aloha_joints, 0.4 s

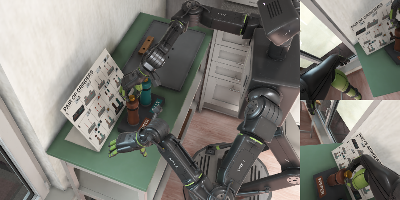R joints 94 7 -96 83 63 -64 59, 541 97 995, 0 -1 -100, 90 43 0, 19, tips 15 29 124, 24 64 125, 6 64 125, -10 41 58, -21 40 53. L joints 32 59 -9 114 56 -90 25, 475 369 1024, 0 0 -100, -100 0 0, 96, tips 15 12 123, 21 -106 124, 4 -106 125, -13 -107 122, -28 -104 102. Torso joints 436. Base. Camera 260 935 2085, 15 -60 -78, -97 -23 0
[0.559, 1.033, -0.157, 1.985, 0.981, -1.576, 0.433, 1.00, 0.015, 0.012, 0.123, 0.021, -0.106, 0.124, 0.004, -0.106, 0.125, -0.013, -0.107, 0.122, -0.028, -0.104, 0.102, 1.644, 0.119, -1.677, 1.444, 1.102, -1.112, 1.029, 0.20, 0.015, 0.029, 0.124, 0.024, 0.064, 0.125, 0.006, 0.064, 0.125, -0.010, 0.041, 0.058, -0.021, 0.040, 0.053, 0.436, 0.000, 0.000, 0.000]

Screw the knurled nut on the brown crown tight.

[0.558, 1.032, -0.158, 1.987, 0.980, -1.575, 0.434, 1.00, 0.015, 0.012, 0.123, 0.021, -0.106, 0.124, 0.004, -0.106, 0.125, -0.013, -0.107, 0.122, -0.028, -0.104, 0.102, 1.619, -0.117, -1.648, 1.241, 0.996, -1.594, 1.683, 0.04, 0.016, 0.041, 0.121, 0.023, 0.059, 0.124, 0.006, 0.058, 0.123, -0.010, 0.041, 0.057, -0.021, 0.041, 0.051, 0.437, 0.000, 0.000, 0.000]
